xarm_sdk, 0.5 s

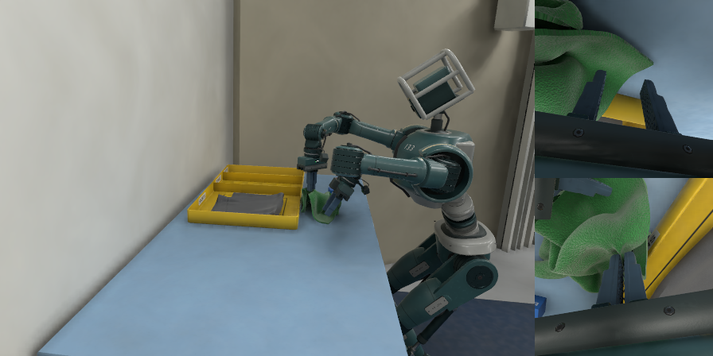R 448 -7 104, 0 1 -100, 71 70 0, 4. L 383 65 45, 50 8 -86, -16 99 0, 41. Base. Camera 389 1539 555, 14 -95 -26, -99 -15 2
right.set_servo_cartesian([447.8, -7.1, 104.0, 179.7, -0.6, 134.5])
right.set_gripper_position(31)
left.set_servo_cartesian([382.6, 64.5, 44.7, -179.9, 30.6, -170.6])
left.set_gripper_position(319)
base.move(0.0, 0.0, 0.0)

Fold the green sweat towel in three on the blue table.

right.set_servo_cartesian([447.9, -7.2, 104.0, 179.7, -0.6, 134.3])
right.set_gripper_position(0)
left.set_servo_cartesian([372.9, 58.2, 26.2, -179.4, 30.8, -170.4])
base.move(-0.1, 0.1, 0.0)
